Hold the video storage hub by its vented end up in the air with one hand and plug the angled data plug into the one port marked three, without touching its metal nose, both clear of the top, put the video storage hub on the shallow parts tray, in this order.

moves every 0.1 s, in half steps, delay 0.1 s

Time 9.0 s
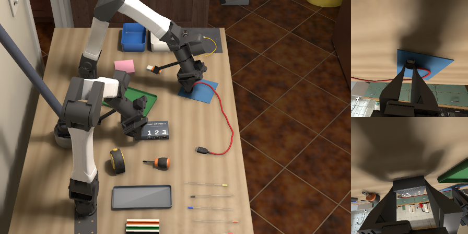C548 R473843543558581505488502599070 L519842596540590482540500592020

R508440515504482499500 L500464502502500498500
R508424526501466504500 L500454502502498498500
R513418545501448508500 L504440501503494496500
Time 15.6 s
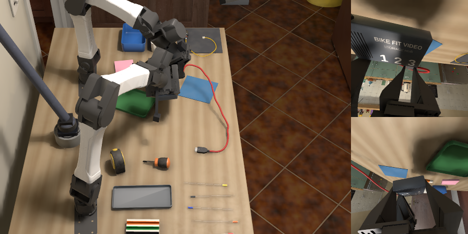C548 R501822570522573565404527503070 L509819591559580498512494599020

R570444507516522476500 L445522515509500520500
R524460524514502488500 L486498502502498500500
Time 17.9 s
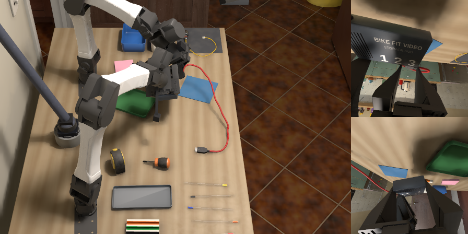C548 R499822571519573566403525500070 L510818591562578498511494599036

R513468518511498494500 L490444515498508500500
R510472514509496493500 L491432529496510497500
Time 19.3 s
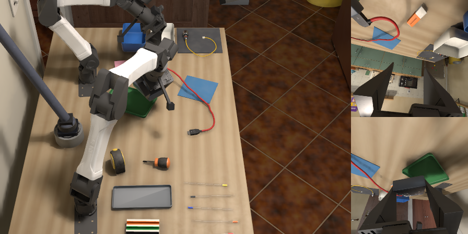C548 R484824576472584547425512435070 L488808628567574507493498600075

R399512522513420531500 L487512492
R409520526516430529500
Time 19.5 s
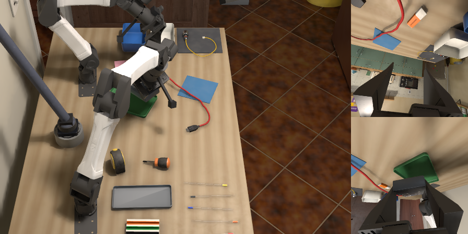C548 R479826576460582541438508422070 L488809628567574506494498600075

R422526528516444527500
R437532526513456522500
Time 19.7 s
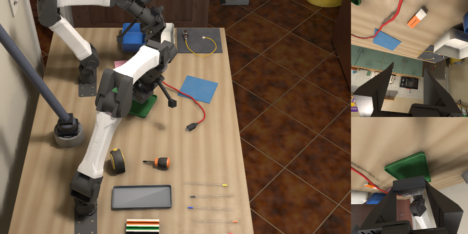C548 R474828577450580534449506414070 L488809628567574506494498600075

R450534520
R461532516508480515500
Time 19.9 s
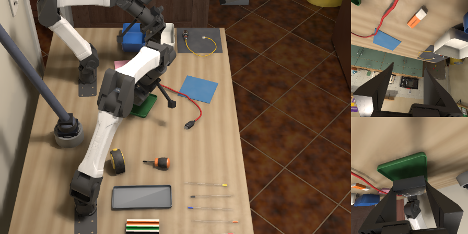C548 R471832578444578530457504410070 L488809628567574506494498600075

R469522515
R473512514
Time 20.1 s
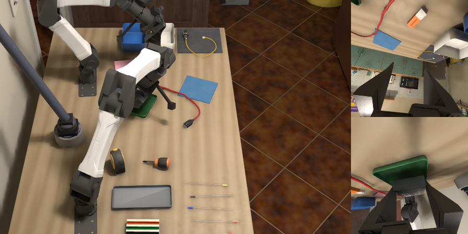C548 R470834578442577527461503408070 L488809628567574506494498600075

hold
hold
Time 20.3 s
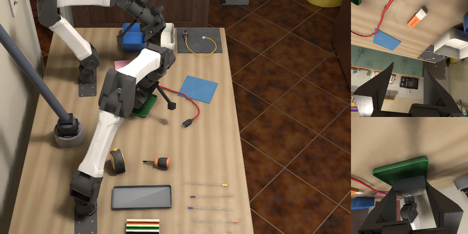C548 R470835578442577527462504408070 L488809628567574506494498600075

hold
hold
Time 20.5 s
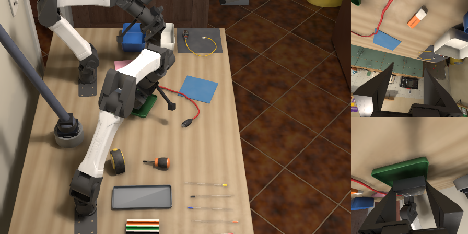C548 R470835578442577527462504408070 L488809628567574506494498600075

R478478521515496509500
R481458527521494507500
R479458531525494506500 L489508494
R477464531
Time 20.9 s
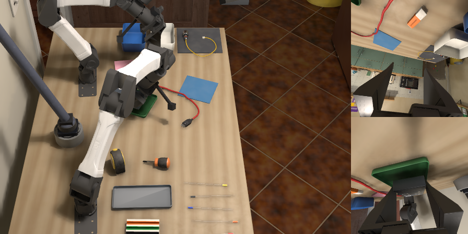C548 R470835578442577527462504408070 L488809628567574506494498600075

R477472529523494508500
R476484524
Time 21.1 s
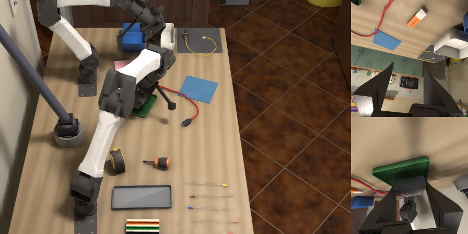C548 R470835578442576528463506407070 L488809628567574506494498600075

R475510518513496510500
R476538512504496511500
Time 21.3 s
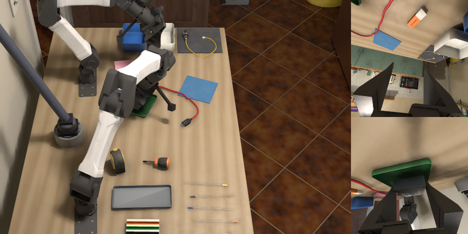C548 R470836579441576528463506407070 L488809628567574506494498600075

R476542508502496511500
R478536509501496508500
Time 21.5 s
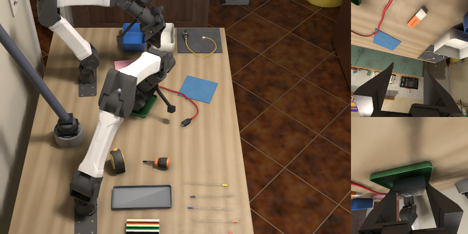C548 R469839578441575528463505407070 L488809628567574506494498600075

R480532509
R481530507501496508500
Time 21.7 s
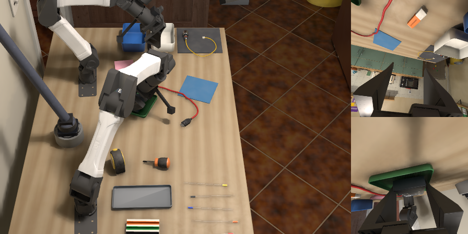C548 R469840578440575528463505407070 L488809628567574506494498600075

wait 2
R481528507501496508510
hold
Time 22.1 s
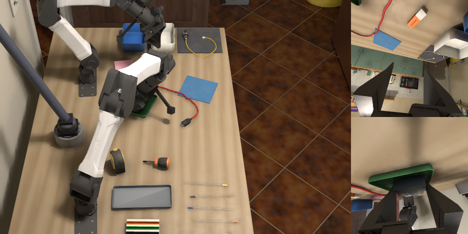C548 R469840578440575528463505407070 L488809628567574506494498600075

hold
hold
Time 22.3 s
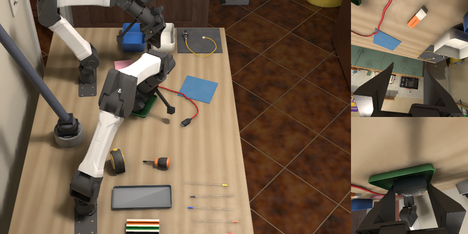C548 R469840579440575529463506407075 L488809628567574506494498600075

R488508500499498504500
R494474497500498502500
R499450496500500500500
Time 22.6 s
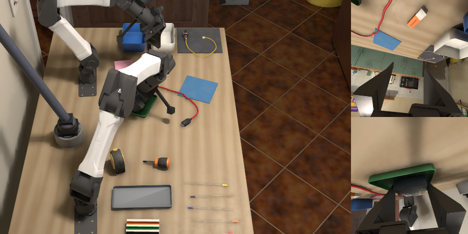C548 R469840579440575529463506407075 L488809628567574506494498600075

R501436496500502498500
R505426497502508498500
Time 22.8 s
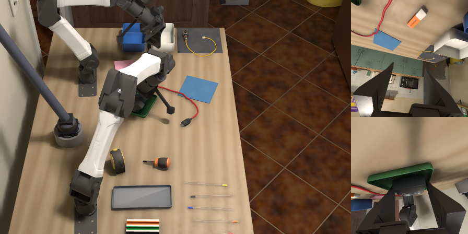C548 R469839578440575528463505407075 L488809628567574506494498600075

R510426485498516500500
R519418471496528499500
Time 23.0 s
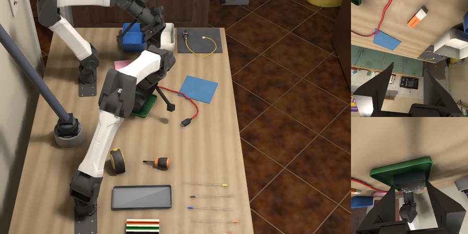C548 R469836579440575529462505408075 L488809628567574506494498600075

R534400463499540494500
R551384448502552488500
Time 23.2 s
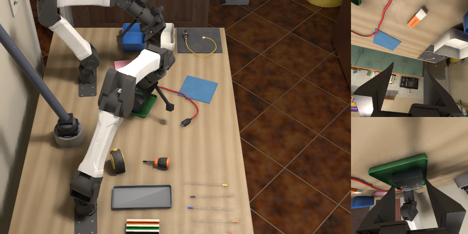C548 R469833577441575530458503409075 L488809628567574506494498600075

R565382425504564488500
R570388408504574488500
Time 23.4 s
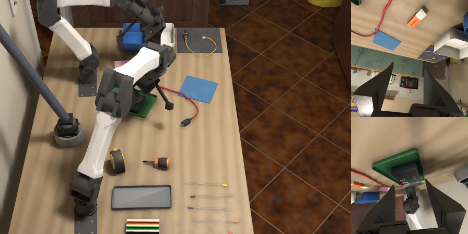C548 R472826574445575536449503414075 L488809628567574506494498600075

R568402396503580492500
R557420388503582494500
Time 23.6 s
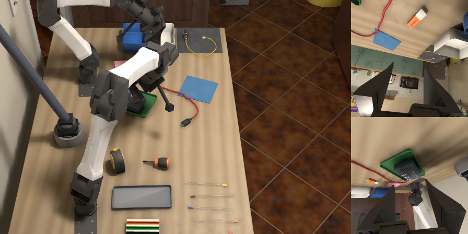C548 R476818567452576544437505423075 L488809628567574506494498600075

R542436381504580499500
R526452389504570499500
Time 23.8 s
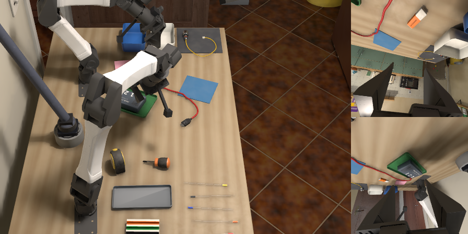C548 R480812558462576552424506436075 L488809628567574506494498600075

R515464407504558499500
R510476437504542499500
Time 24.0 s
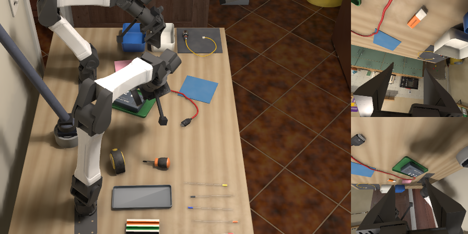C548 R481809549470575558414506449075 L488809628567574505494498600075

hold
hold
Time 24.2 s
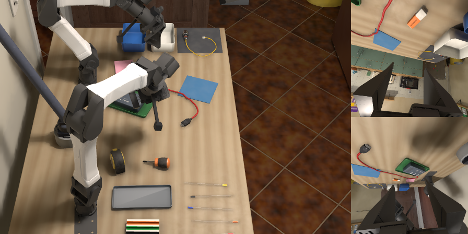C548 R481807545476575562410506457075 L488809628567574505494498600075

R511500494
hold
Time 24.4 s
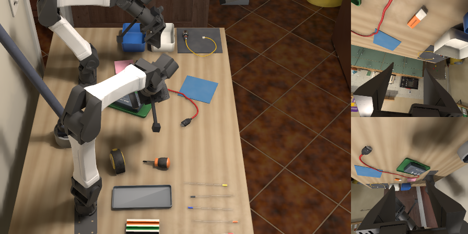C548 R481807544477574563409506459075 L488809628567574505494498600075

hold
hold
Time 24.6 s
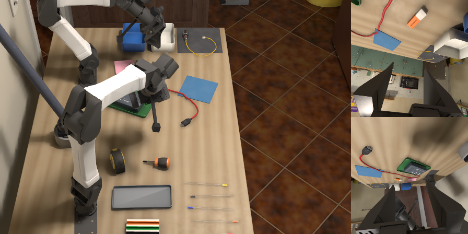C548 R481807544477574563409506460075 L488809628567574505494498600075

hold
hold
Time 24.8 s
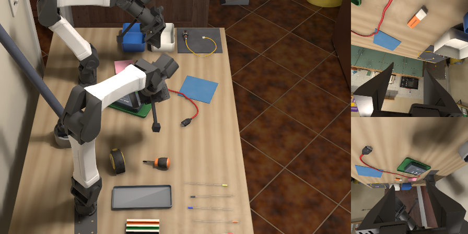C548 R481807544477574563409506460075 L488809628567574505494498600075

hold
hold
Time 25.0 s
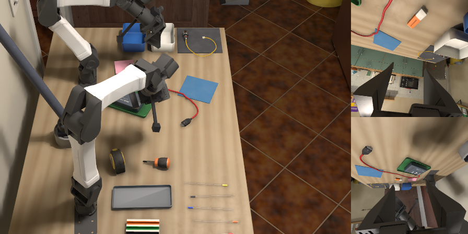C548 R481807544477574563409506460075 L488809628567574505494498600075

hold
hold
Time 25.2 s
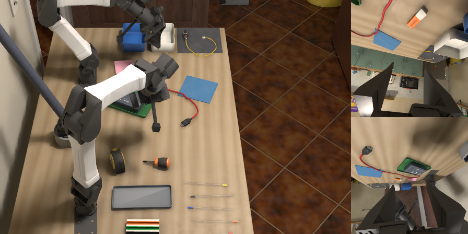C548 R481807544477574563409506460075 L488809628567574505494498600075

done
